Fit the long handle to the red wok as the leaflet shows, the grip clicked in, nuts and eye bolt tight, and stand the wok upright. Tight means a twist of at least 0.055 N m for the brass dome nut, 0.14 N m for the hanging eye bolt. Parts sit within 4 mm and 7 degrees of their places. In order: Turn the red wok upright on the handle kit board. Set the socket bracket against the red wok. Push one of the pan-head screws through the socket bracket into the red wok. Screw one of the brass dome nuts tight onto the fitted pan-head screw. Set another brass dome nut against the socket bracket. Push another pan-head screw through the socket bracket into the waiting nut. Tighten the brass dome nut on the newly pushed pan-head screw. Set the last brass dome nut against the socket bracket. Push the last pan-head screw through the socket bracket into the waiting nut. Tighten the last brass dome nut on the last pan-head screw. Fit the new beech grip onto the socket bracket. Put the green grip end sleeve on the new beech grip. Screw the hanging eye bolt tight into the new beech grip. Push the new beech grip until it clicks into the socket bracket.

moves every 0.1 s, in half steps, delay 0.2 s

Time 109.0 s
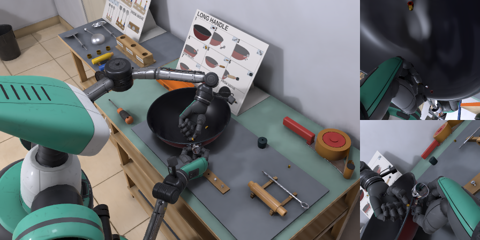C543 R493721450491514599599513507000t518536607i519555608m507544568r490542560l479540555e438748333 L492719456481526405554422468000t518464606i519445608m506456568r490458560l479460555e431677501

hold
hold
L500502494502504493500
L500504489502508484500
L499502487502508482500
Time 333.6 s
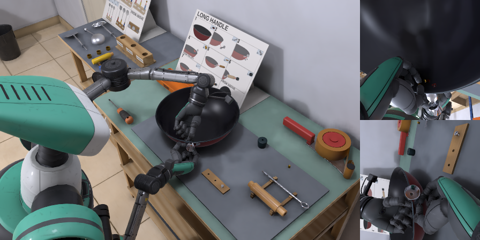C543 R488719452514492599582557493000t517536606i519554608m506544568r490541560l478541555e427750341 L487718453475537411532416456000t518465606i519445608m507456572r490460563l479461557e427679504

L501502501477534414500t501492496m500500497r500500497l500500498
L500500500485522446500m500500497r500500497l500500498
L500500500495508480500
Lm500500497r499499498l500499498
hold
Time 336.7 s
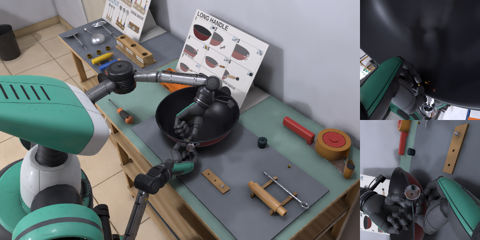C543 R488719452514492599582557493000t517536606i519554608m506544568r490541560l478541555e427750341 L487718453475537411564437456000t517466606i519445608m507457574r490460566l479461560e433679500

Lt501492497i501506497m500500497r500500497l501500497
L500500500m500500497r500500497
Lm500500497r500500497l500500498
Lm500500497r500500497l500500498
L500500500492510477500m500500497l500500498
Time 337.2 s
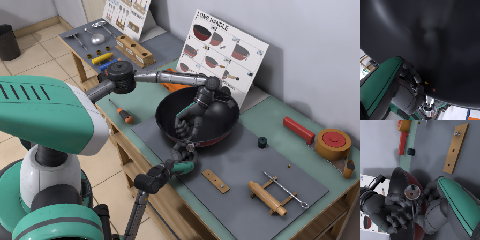C543 R488719452514492599582557493000t517536606i519554608m506544568r490541560l478541555e427750341 L487718453475537411564437456000t517464606i519445607m507457570r490460561l480461555e433679500

L500502500483524441500m500500497r500499497l500499498
L499502501477534417500e432500547
L499502501476536410500m500499498l500499499
L500502500476536410500
L501502501476536410500m500499498r499499499l500499499
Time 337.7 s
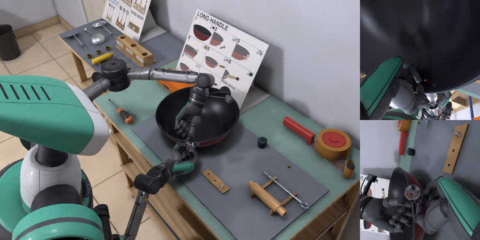C543 R488719452514492599582557493000t517536606i519554608m506544568r490541560l478541555e427750341 L487718453475537410530415457000t517464606i519445607m507457565r491459557l479460552e424679506

L500502500482528432500
L499500501492512469500
L500500500i501506497r500498499
hold
hold
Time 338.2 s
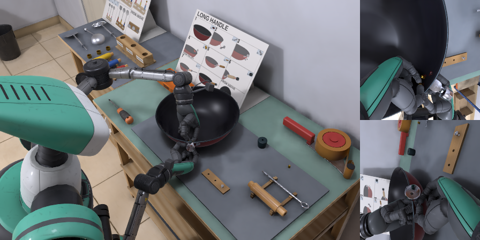C543 R488719452514492599582557493000t517536606i519555608m506544568r490541560l478541555e427750341 L487719453474537411462411474000t517464606i519445607m507455563r490458556l478459551e408683513

Lt501497498i501503499r500501500
L500498503t500501500i500500499
L501498501506490521500i500499500
L500498500515476557500t500502500i500498500e554480482
L499498496523466583500t500503500i500497500
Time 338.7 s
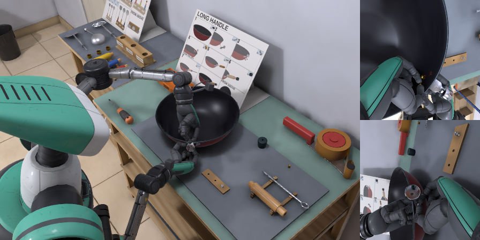C543 R488719452514492599582557493000t517536606i519555608m506544568r490541560l478541555e427750341 L488719453475537411463411474000t517464606i519445607m507455563r490458556l478459551e408683513

L499498496526462591500
L499498496526462591500t500501500i499497500m500501503r500501502l500501501
L500496497526464591500t500499500m500501507r500501506l500501503
L500496497518474568500i499498501m500501509r500501506l500501503
L500498497509488533500r500501503l501501506
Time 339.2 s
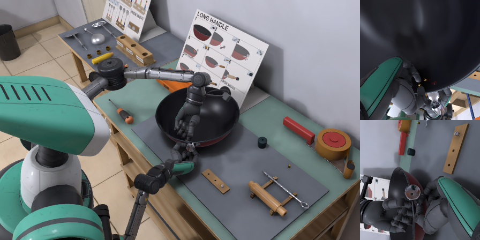C543 R488719452514492599582557493000t517536606i519555608m506544568r490541560l478541555e427750341 L487718453476537410536417456004t517468606i519442607m507456563r490458556l478459551e425679505

Lm499500504r500500502l501501504
Lr500500502l500500503
Lm500500502r500500502l500500502
Lr500500502
Lr500500502
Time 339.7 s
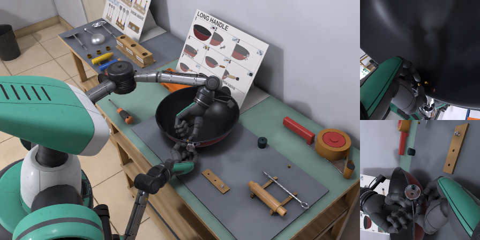C543 R488719452514492599582557493000t517536606i519555608m506544568r490541560l478541555e427750341 L487718453475537411564437456003t517467606i518440608m506457573r490460563l479461558e433679500

Lr500500502
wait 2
Lt500497500i500504500
L501500499t500496500i500505500
Li500505500
Li501505500
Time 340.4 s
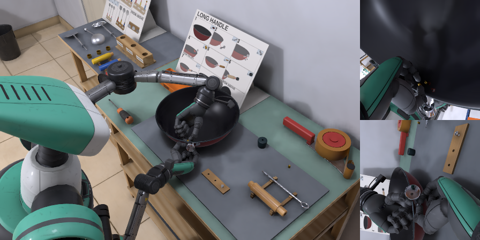C543 R488719452514492599582557493000t517536606i519555608m506544568r490541560l478541555e427750341 L488718453475537411564437456001t517465606i518441608m507457574r490460566l479461559e433679500

Lt500501500i500502499
Lt501498498i501504497m500500498r500500498l500500499
Lt501494496i501506495m500500497r500500497l501500497
Lm500500497
Lt501492496i501507496m500500497r500500497
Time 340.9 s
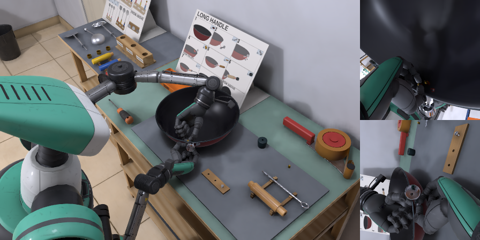C543 R488719452514492599582557493000t517536606i519554608m506544568r490541560l478541555e427750341 L488718452475537411564437456000t517464606i519445607m507457572r490460564l479461558e433679500

Lt501494497i501506497m500500497r500500497l501500498
L500500500497504491500t501496498i501504499m500500497l500500498
L500500500489516459500t501497499i501503499m500500497r500500497l500500498e468494525
L500502500479530429500m500500497l500499498
L497502500476536413500r500499498
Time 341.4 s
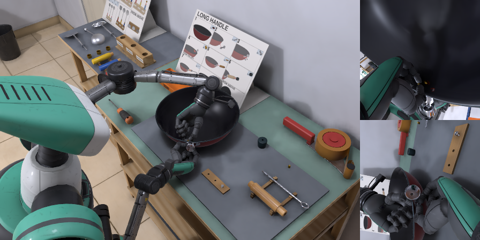C543 R488719452514492599582557493000t517536606i519554608m506544568r490541560l478541555e427750341 L488718452475537411559432455000t517464606i519445608m507457568r490460561l479461555e432679500

L499502501476536410500t501496498i500504498m500499498l500499499
L500502500476536410500t501495497m500499498r499499499l500499499
L500502500478534419500t501494497i501505498r499499498l500499498e424514530
L500500500487520449500t501492496m500499498
Li501506497r500499498
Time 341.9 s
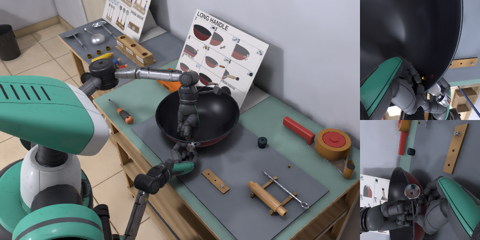C543 R488719452514492599582557493000t517536606i519554608m506544568r490541560l478541555e427750341 L488719453475537411477408469000t518465606i519445608m507456564r490459558l479459553e414682511

Lt501491496r500499499
Lt500494497i500504498r500498499
Lt500496498i500502499r500499500
Lm500500501l500500501
L499500501t500498499i500501499
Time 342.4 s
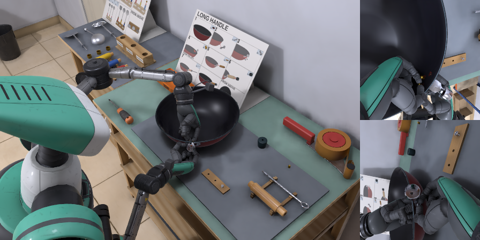C543 R488719452514492599582557493000t517536606i519554608m506544568r490541560l478541555e427751341 L488719453475537411462411473000t517465606i519445608m507455563r490457556l478459551e408683513

L500500503t500501500i500500499m500500499r500501500l500500499
L500500500506490527500i500499500m500500499l500500499
L499498499516474564500t500502500i500498500
L500496497524466584500t500503500i499497500
L500496497526464588500
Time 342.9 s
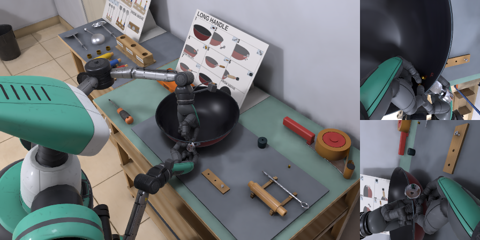C543 R488719452514492599582557493000t517536606i519554608m506544568r490541560l478541555e427751341 L488719453475537410476408469001t517466606i519445607m507455562r490458556l478459551e410682513

L499496496526462591500t500501500i499496500m500501503r500500502l501500501e582482453
L500496497526462591500t500499500m500501507r500500504l501503503
L500496497519474564500m500502507r500501503l501502505
L499500499508490529500m499501507r500501506l500501503
Lm499500505l500500502
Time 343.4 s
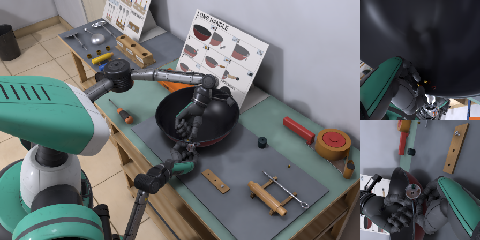C543 R488719452514492599582557493000t517536606i519554608m506544568r490541560l478541555e427750341 L488718453476537410559432456005t517468606i518440608m507456567r490458559l479460553e430679502

Lm500500502r500501504l500499503
Lm500499502r500500502
Lr500500502l500500503
hold
L500498500m500500501
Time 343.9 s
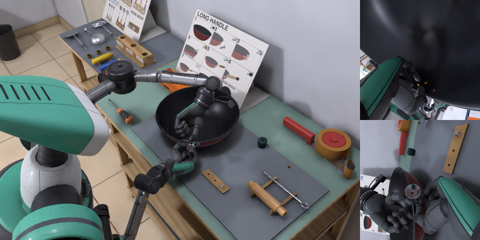C543 R488719452514492599582557493000t517536606i519554608m506544568r490541560l478541555e427750341 L488718452475537411564437456004t517467606i518439608m506457573r490460565l478460558e433679500

hold
Ll501500501
hold
hold
hold
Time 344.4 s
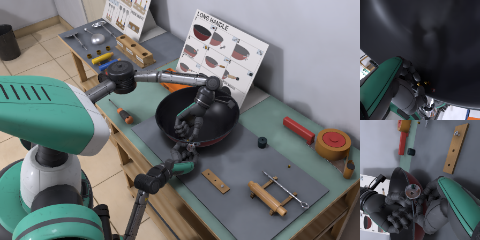C543 R488719452514492599582557493000t517536606i519554608m506544568r490541560l478541555e427750341 L488718452475537411564437456004t517467606i518439608m506457574r490460566l479461559e433679500

hold
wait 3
Lt500496500i500504500
L501500499t500495500i500505500
hold
Li500505500
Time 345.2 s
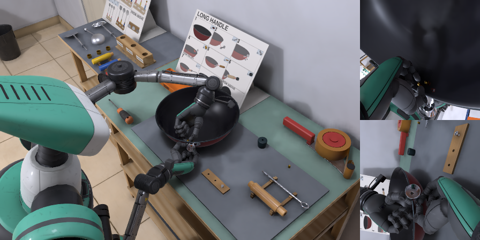C543 R488719452514492599582557493000t517536606i519554608m506544568r490541560l478541555e427750341 L488718452475537411564437456003t517466606i518440608m506457574r490460566l479461560e433679500

Lt500503499i500501499
Lt501500498i501503498m500500499r500500499l500500499
Lt501496496i501505496m500500497r500500497l500500497
Lt501494497i501506497
Li501506497m500500497r500500497l501500497
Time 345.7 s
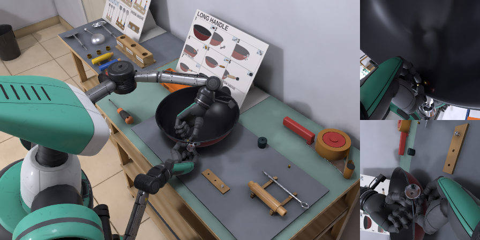C543 R488719452514492599582557493000t517536606i519554608m506544568r490541560l478541555e427750341 L488718452475537411564437456000t517465606i519444607m506457574r490460566l479461560e433679499

Lm500500497r500500497l501500498
L499498499498504489500t500494498i501507497m500500497l501500498
L499500499489518456500m500500497r500500497l500500498
L500502500480532426500m500500497l500500498
L499502501476536413500t501493497m500500497r500500497l500500498e426506547
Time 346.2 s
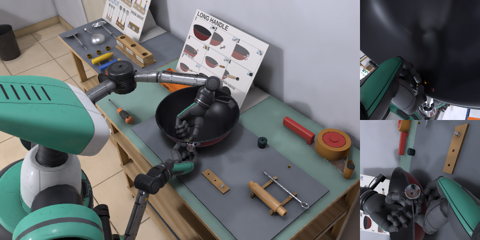C543 R488719452514492599582557493000t517536606i519554608m506544568r490541560l478541555e427750341 L488718452475537411558431456000t518464605i519445607m506456569r490460561l479460555e430679502

L499502501476536410500m500500497l500499498
L500502500476536410500m500500497r499499498
L500502500480532420500
L499502501489518453500m500499499l500499499
L500502500496506484500r500499499
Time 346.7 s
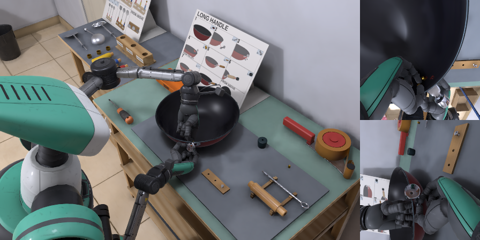C543 R488719452514492599582557493000t517536606i519555608m506544568r490541560l478541555e427751341 L488719452475537411484407466000t518464606i519445608m507456564r490460558l479460552e414682511

hold
hold
L500500503t500495497i501504497
L500500503501496507500t500499499i500501499
L500500500509484538500t500501500i500499500
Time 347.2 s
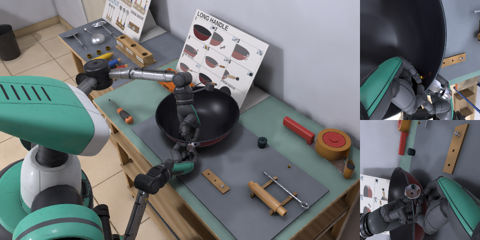C543 R488719452514492599582557493000t517536606i519555608m506544568r490541560l478541555e427751341 L488719453475538411461412474000t518464606i519445608m507456563r490459556l478459551e408683513

L499500499519470573500t500502500i500498500e567478475
L500498497526464588500t500503500i500497500
L500496497526462591500t500503501i499497500
L499496496526462591500t500501500i499496500m500501504r500500503l500501501
L499496499523466586500t500499500m500500506r500501504l500502505
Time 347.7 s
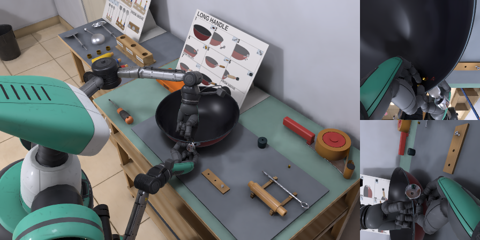C543 R488719452514492599582557493000t517536606i519555608m506544568r490541560l478541555e427750341 L488719453475537411516411458003t518467606i519443608m507455563r490459556l478459551e423680506

L500496497515480554500m500500506
L500500497506492521500m500500506r500501506l500501503
Lm500501505l501500502
L499500501r500500504
Lt499498500i500503500m500500502r500500502l501500503
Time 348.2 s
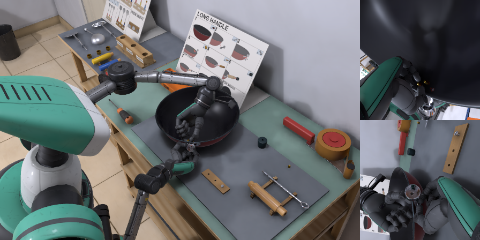C543 R488719452514492599582557493000t517536606i519554608m506544568r490541560l478541555e427750341 L488718452475538411564437456004t518467606i518440608m507456571r490460563l478461556e433679499

Lt500495500i501505500
Lt500496500r500500501
Li501505500
Lt500503500i500501500
Lt500500498i500502498m500500499r500500499
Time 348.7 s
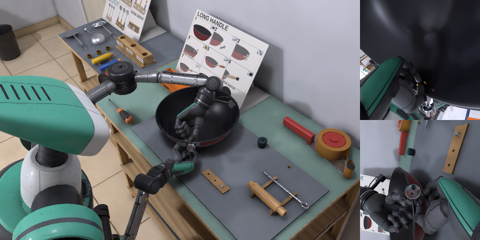C543 R488719452514492599582557493000t517536606i519554608m506544568r490541560l478541555e427750341 L488718452475537411564437456000t518463606i519444608m507457574r490460566l479461559e433679499

Lt500497497i500504497m500500497r500500497l500500498
L499498499t500495497i501505496
Lt500497499i501504498m500500497r500500497l501500497
Lt500498500i500503499m500500497r500500497
L500500500497504494500m500500497r500500497l501499498
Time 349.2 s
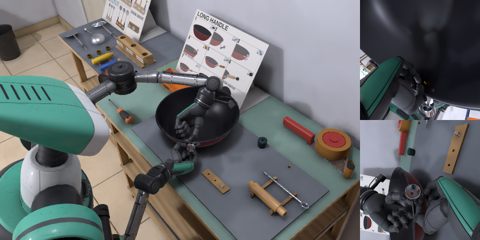C543 R488719452514492599582557493000t517536606i519554608m506544568r490541560l478541555e427750341 L488718452475537411564437456000t518464605i519445607m507457572r490460564l479461558e433679499

L500500500490516463500m500500497r500500497l500500498e471494522
L499502499481528430500t500497499i501504498m500500497l500500498
L499500501476536413500
L499502501476538410500t500496498m500499498r500499499l500499499
L499502501476536410500t500495498i501505498m500499498r500499498l500499498e415514541
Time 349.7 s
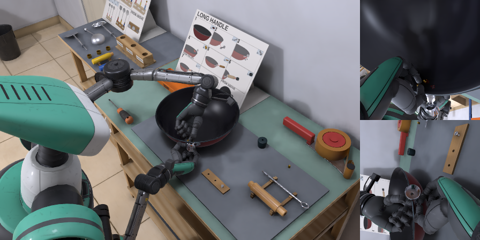C543 R488719452514492599582557493000t517536606i519555608m506544568r490541560l478541555e427750341 L488718452475537410532416456000t518464606i519445608m507456567r490460560l479460554e423680506

L500502500477534414500i501506497m500499498
L499500501486522447500t501493497m500499498r499499498l500499498
L499500501495508480500t501492496i501506496
Lt500493496l500499499
Lt499495498i500503498r500499499
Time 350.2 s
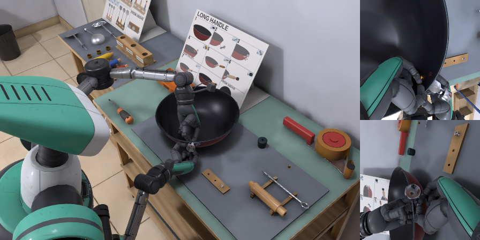C543 R488719452514492599582557493000t517536606i519555608m506544568r490541560l478541555e427751341 L488719453474537411464411473000t518465606i519446608m507455564r490459557l479459552e409683513

Lt500496498
L501500501t500499499i500501499
L500500503501496507500t500501500i500499500r500501501
L500500500510484537500t500501500
L500498497519472570500t500502500i500497500
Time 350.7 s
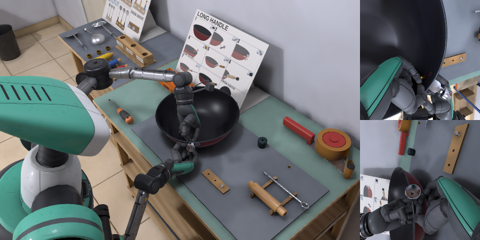C543 R488719452514492599582557493000t517536606i519555608m506544568r490541560l478541555e427751341 L488719453475537411462411474000t518465606i519446608m507455563r490458556l478458551e408683513

L500498497524464587500t500503500i500497500
L500496497526462591500i500495500m500501502r500500501l500501501e583478457
L499496496526462591500t499500500m500501505r500500504l501502503
L500496497523466586500i499497500m500502507r500501503l501503504
L499498499515480554500i499499500m499501507r500499505l501501505
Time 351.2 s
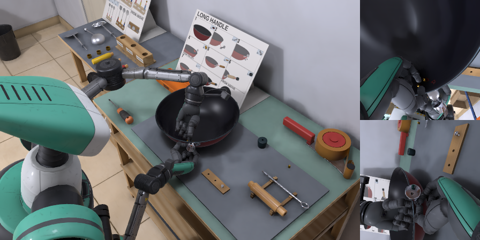C543 R488719452514492599582557493000t517536606i519555608m506544568r490541560l478541555e427751341 L488719453475537410525413457005t518468606i519442608m507455564r490459557l478459551e423680506

Lm499500506r500500505
Lm500500502l500500502
L499498499500500500500m500500502l500500502
Lr500500502
Ll500500502
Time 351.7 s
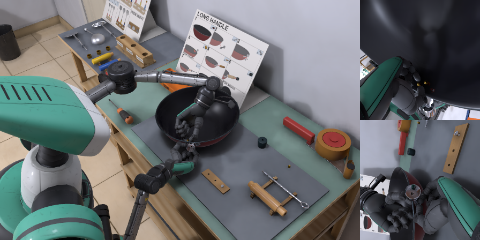C543 R488719452514492599582557493000t517536606i519554608m506544568r490541560l478541555e427751341 L488718452475538411563437456004t517467606i518439608m506457573r490459564l479461557e433679500

hold
L500498500
hold
hold
hold
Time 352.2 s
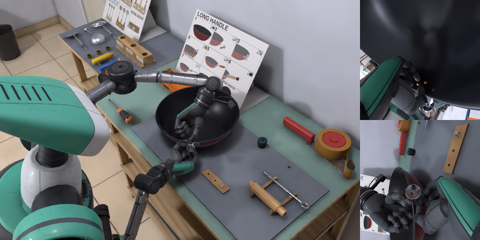C543 R488719452514492599582557493000t517536606i519554608m506544568r490541560l478541555e427751341 L488718452475538411564437456004t517467606i518439608m506457574r490459566l479461559e433679500

hold
hold
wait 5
Lt500495500i500505500
hold
Li500505500
